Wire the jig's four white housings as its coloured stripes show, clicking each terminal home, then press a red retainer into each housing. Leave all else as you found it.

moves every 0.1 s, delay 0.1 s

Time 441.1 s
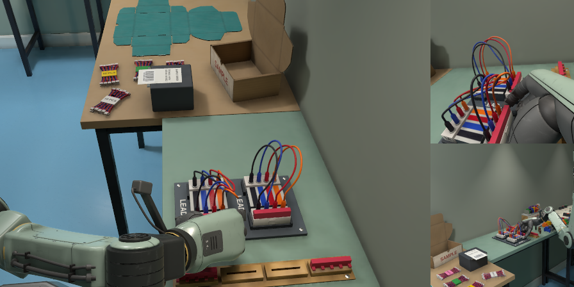C540 R497643374488567574599502514050t521509649i520604652m508554575r487552568e399629359

R500499500t499499500m500498509r500497508
Ri499501499
R500499500t498500500m500500507r500499506
R500499500t499500500m500500505r500499504
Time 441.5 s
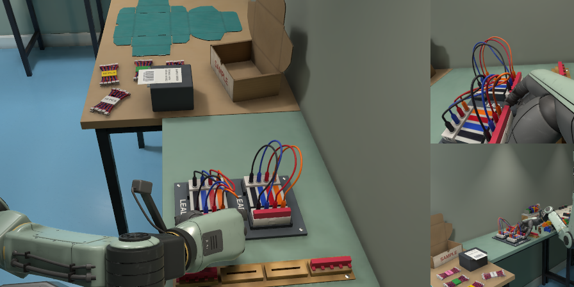C540 R497643374488567574599502514050t521508649i520604650m508552585r487549576e399629359

R500498499r500499503
R501496497m500500502r500500502
R501494494
R501491492m500500501r500500501
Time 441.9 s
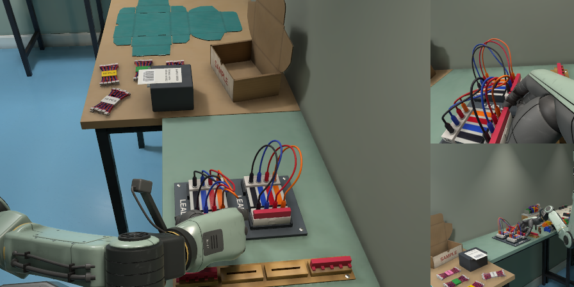C540 R497641373488567573599502514050t520508649i520604650m508552589r487549579e400629358

R501488490
R501487490
R502488491
R502492494
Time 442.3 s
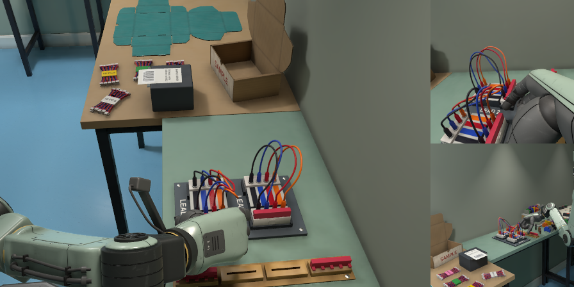C540 R498636369488567574599502514050t520508649i519604650m508552589r487548580e402628357

R500497497
hold
hold
R500499500
R500493500497500499500
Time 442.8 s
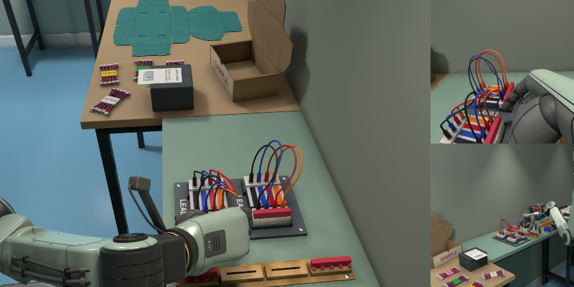C540 R498635368488567574599502514050t520508649i519604650m508552589r487548580e404628356

R500488499494500499500
R499489499489501499500
R498493498484501498500
R497498497482500497500
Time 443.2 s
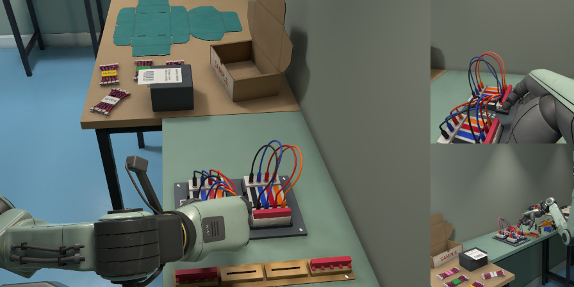C540 R498631367490576564599502513050t520508649i519604650m508552589r487548580e405627356

R497502496482500497500
R497504497482500498500
R497505497482500498500
R497505497482500498500
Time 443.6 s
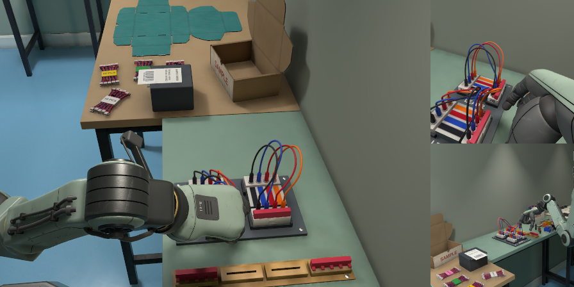C540 R497633364493591541599502512050t520508649i519604650m508552589r487548580e404628359

R497504497482500498500
R497503497482500497500
R497502497482500497500
R497502497482500498500
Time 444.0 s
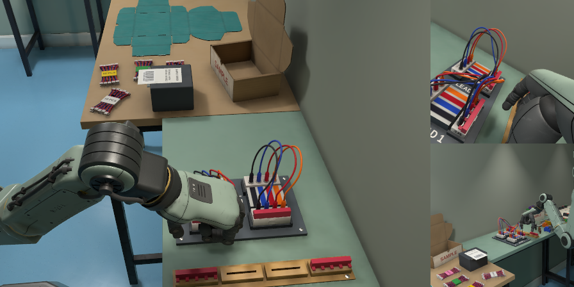C540 R495635361498599511599501511050t520508649i519604650m508552589r487548580e400629364

R497501497482500498500
R496500497482500498500
R495500497482500498500
R495499496482500498500
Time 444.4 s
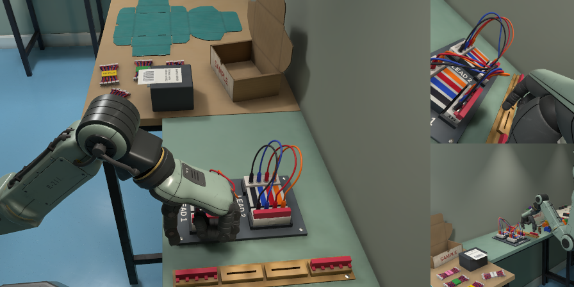C540 R494635358501598483599501511050t520508649i519604650m508552589r487548580e396630367

R495499495482500498500
R496500496481500497500
R496504496482500498500
R497509497483500498500
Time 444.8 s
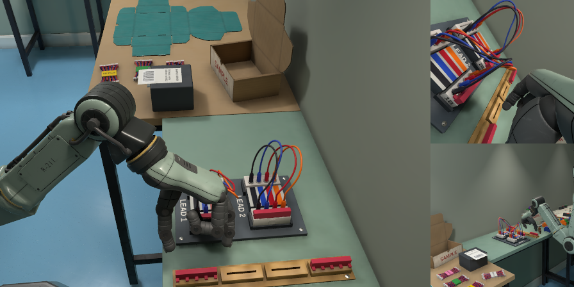C540 R492635355504591459599500511050t520508649i519604650m508552589r487548580e392631369

R497513498484500498500
R498512499489500499500
R499509500494500499500
R500505501
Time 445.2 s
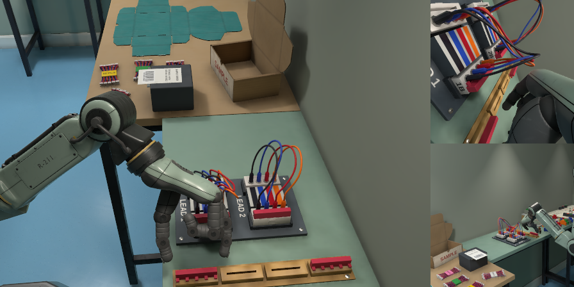C540 R491639354506581442599500510050t520508649i519604650m508552589r487548580e384632370

R500502500499500500500
hold
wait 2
R500502499
R501504497
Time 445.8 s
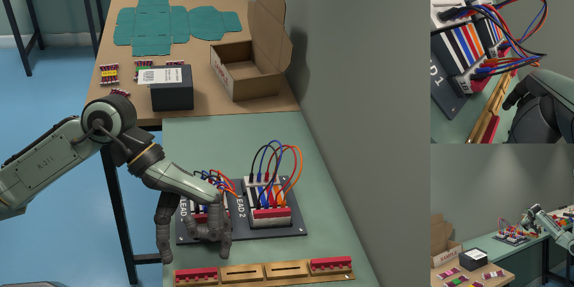C540 R491640354506580440599500510050t520508649i519604650m508552589r487548580e383632370

R501504496
R500504496
R500504496500501500500
R501504496
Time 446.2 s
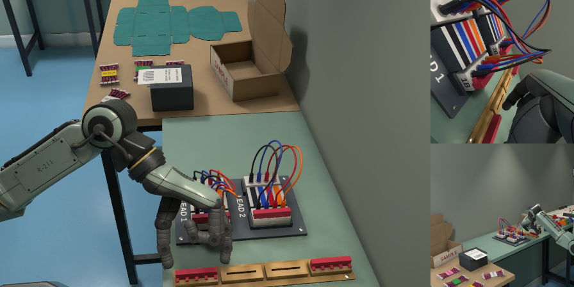C540 R491642352506580440599500510050t520508649i519604650m508552589r487548580e382632370

R501504497
R500504497
R500504496
R500505496
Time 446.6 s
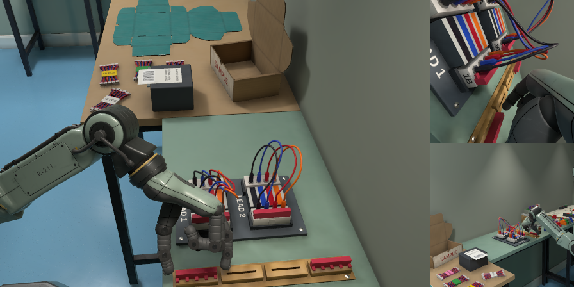C540 R492643351506580440600500510050t520508649i519604650m508552589r487548580e382632370

R500505497
R500504497
R500503497
R500504498
